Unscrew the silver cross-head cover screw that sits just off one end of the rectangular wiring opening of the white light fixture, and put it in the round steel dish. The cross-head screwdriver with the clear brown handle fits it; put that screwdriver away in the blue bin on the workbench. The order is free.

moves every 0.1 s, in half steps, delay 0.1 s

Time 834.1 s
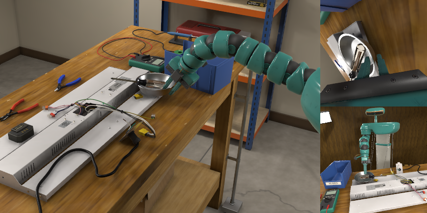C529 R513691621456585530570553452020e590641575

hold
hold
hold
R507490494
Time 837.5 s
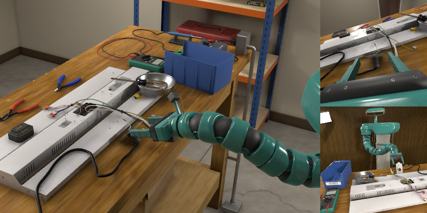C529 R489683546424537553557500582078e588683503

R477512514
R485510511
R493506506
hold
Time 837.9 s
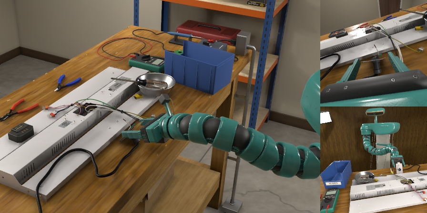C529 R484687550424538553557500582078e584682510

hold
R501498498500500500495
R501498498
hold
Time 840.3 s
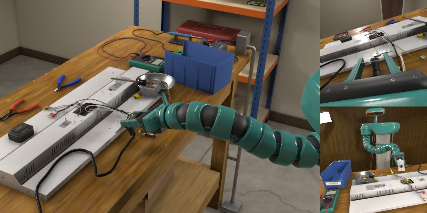C529 R480679550423538551555500584054e582675513

R501498498
R501496498
hold
hold
hold
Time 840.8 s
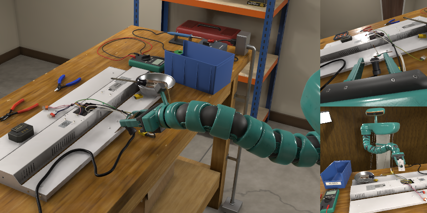C529 R480679550423538551555500584054e582674513

R501496496
hold
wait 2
R489496496500496500500
R475494492500492500500
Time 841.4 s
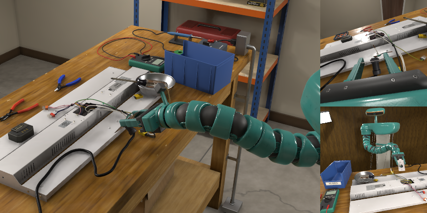C529 R480679550423538551555500584054e582674513

R460492488502488501500
R448494485500482500500
R442496483499476502500
R444500484499474502500
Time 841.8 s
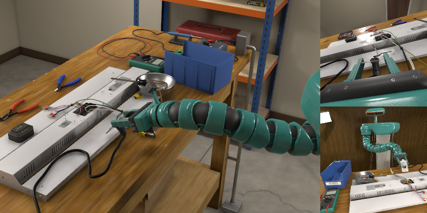C529 R472678548419538545548499588054e578667519

R446502485500476500500e473442530
R450504484498480499500e467442517
R460504488498486499500e468452500
R471504492
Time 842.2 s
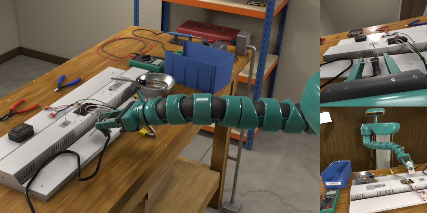C529 R460679545413538531533500594054e572656525

R483506493499496502500
R494514493
R499508497
R501506496500500500514
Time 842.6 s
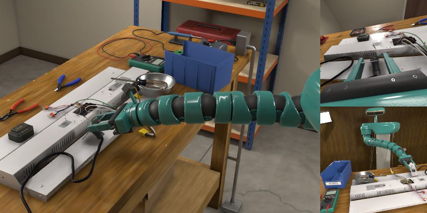C529 R455681545412538528530501595054e568651523

hold
hold
hold
R503498499
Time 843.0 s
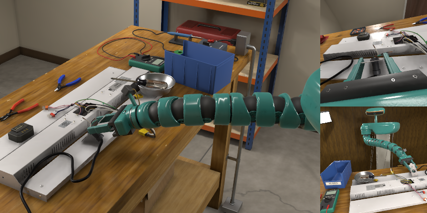C529 R455682544412538527530500595054e567652523

hold
hold
hold
hold
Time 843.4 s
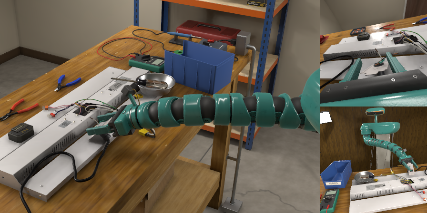C529 R455682544412538527530501595068e567652522

hold
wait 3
R504498501
hold
hold
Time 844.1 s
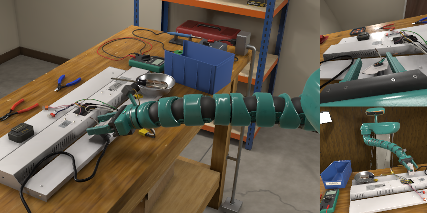C529 R455682545412538528530501595068e567652523

R501496496
hold
R505496498502500501506
R512494498
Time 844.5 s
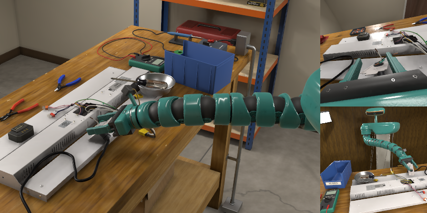C529 R455682544412538528530500595068e567652523

R520484493500500500512
R532474489
R546462499
R555444518500502500500e544506535
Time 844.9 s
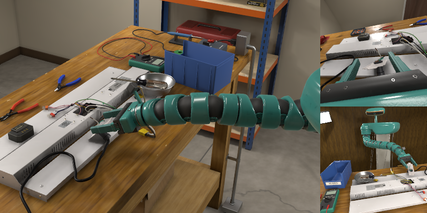C529 R460678543412538528530500595080e572655525

R558438549500504500500
R550452579499506502500
R539462602501508503483
R531478610502510501500e525472571
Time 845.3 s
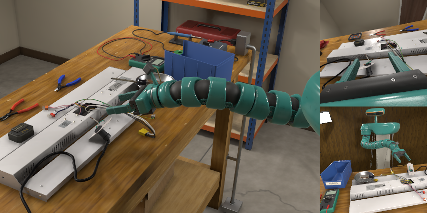C529 R471667555412537531534501594080e581655534

R527484610502510501464
R523486613501510503500
R516490614501510503460
R510494614501510503471
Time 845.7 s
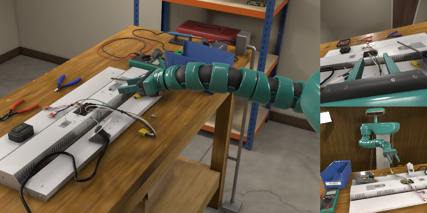C529 R476664579414535538540500591042e586650548

R499498603501508503479
R488500584500506500500e475468531
R481500557500504500500e467478513
R484502530e475490503
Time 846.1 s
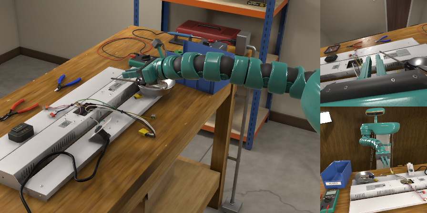C529 R475664600416535542545500589013e584643558

R490500509
hold
R501502498
hold
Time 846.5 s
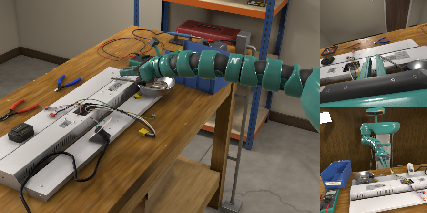C529 R473665603417535543546500589013e580640558

hold
R502500494
hold
R501502498
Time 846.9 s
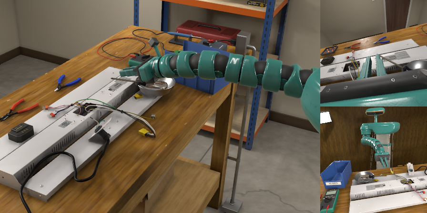C529 R473665603417535543546500589013e580641558

R502510501e498510499
R503526499e500528500
R501542496e500544500
R501550496e500554500
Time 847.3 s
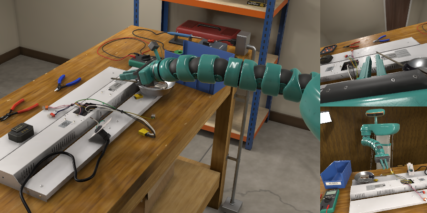C529 R473669603417535543546500589013e580644558

R501556496e500558500
R503550499e500552500
R502542501e499546502
R503534499e500536500
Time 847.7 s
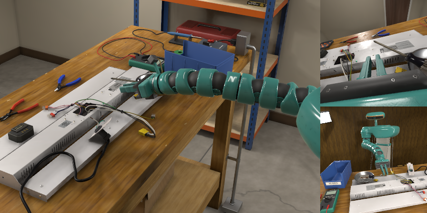C529 R473681603417535543546500589013e580656558

R501534498e500536500
R501534498e500536500
R503528499e500530500
R501514496e502518501
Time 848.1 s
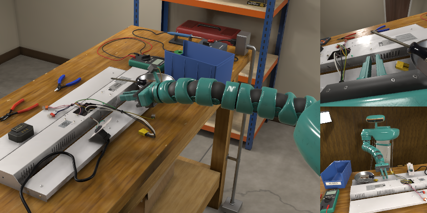C529 R473689603417535543546500589013e580664558

Re500506500
hold
R503500499
hold
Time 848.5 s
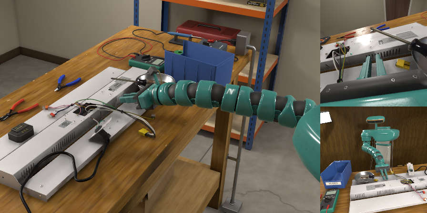C529 R473690603417535543546500589013e580667558

hold
R497504501
R492510503
R490512503
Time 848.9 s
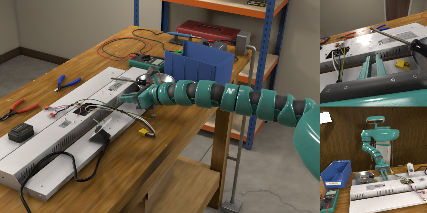C529 R472690603416534543546500589013e579666558

R492514503
R494510504
R497512501
R500510500
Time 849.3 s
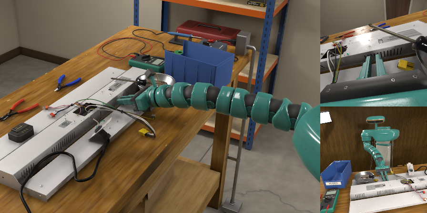C529 R470693604417535543546500589013e576667555

R501506498
hold
hold
R501508498500500500500
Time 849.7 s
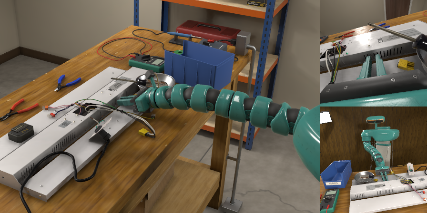C529 R470694605416534543546500589013e575670554

hold
R501506496
hold
hold
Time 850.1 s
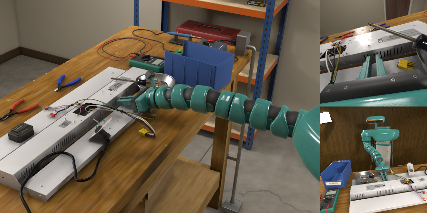C529 R470694605416533543546500589013e575672554

hold
R503508497499500497500
R506508496498500495500
R511510494497502492500e506500507
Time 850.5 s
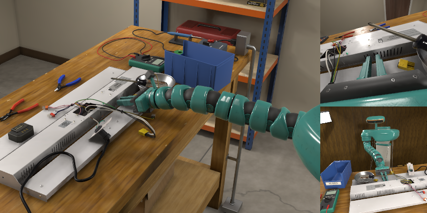C529 R470694605416533543546500589013e575673554

R515510491496502490500e507506509
R519512490494502489500e509502506
R520512489492502488500e508500507
R522514487493502486500
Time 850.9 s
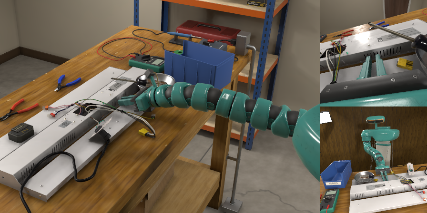C529 R472693604418538544547500588014e576672555

R522514489493502486500
R519516490493502486500
R521516491493502486500
R521516491493502486500e510472508
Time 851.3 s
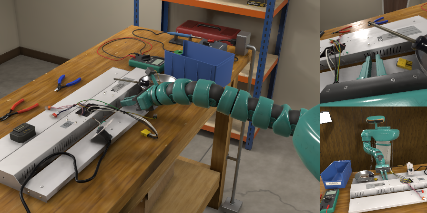C529 R474694602421544543548500588013e577670555

R521516491493500486500e509468510
R523516492493500486500
R522516489494500489500
hold
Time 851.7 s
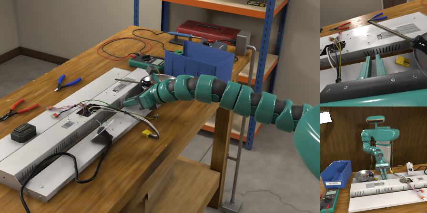C529 R477693601424550542548500588013e578667556

hold
R501518498498500495500
hold
hold
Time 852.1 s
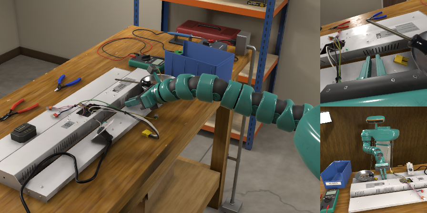C529 R478693601425551541548500588013e579667557

R503508499
R501498498
R496494500501500503500
R488490502505500509500
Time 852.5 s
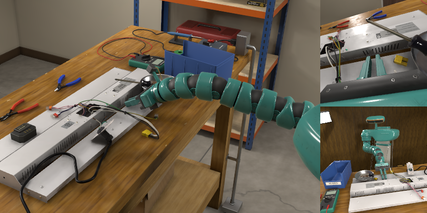C529 R478693601425552541548500588013e579664556

R486492507506502513500
R485500505506500511500
R484510507506500507500e489504491
R488512504e484492485
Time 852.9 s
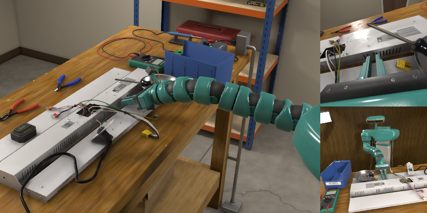C529 R474693603421544543548500588013e578667556

R496512500500500500500e488492487
R501508498498500499500
R503508497
hold
